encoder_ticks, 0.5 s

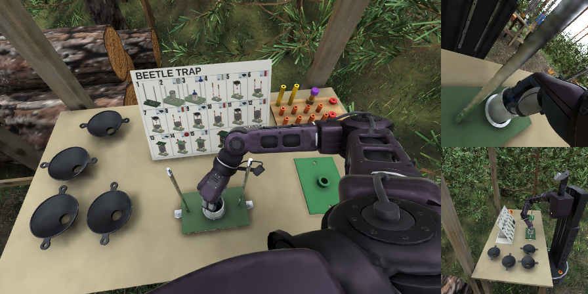R joints 48 52 -81 115 98 -58 -72, 291 -78 63, -6 10 -99, -50 86 12, 3, tips 12 32 105, 21 51 106, 5 44 105, -9 36 47, -19 35 42. Torso joints 664. Base. Camera 116 -29 632, 51 -20 -84, -37 -93 0
2590,2643,1124,3358,3164,1386,1228,3,12,32,105,21,51,106,5,44,105,-9,36,47,-19,35,42,664,0,0,2048

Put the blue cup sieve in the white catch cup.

2590,2643,1124,3358,3163,1386,1229,12,12,28,105,21,55,106,5,49,105,-9,36,47,-18,35,43,664,0,0,2048
